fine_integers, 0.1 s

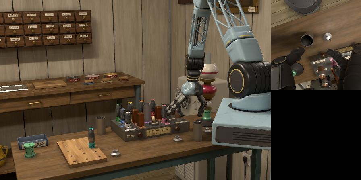R 368 -442 147, 6 1 -100, 92 38 6, 76, tips 0 -51 175, 30 122 159, 0 49 178, -30 122 159. Base. Camera 44 1346 669, 33 -92 -21, -94 -33 -3
36791,-44151,14713,17224,25776,608,7628,0,-5067,17550,3035,12223,15924,0,4891,17761,-3034,12235,15913,0,0,0

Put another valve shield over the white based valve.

33618,-43161,13698,17585,25588,673,7697,0,-5107,17551,3034,12578,15577,0,4930,17764,-3034,12579,15574,-4,-2,0
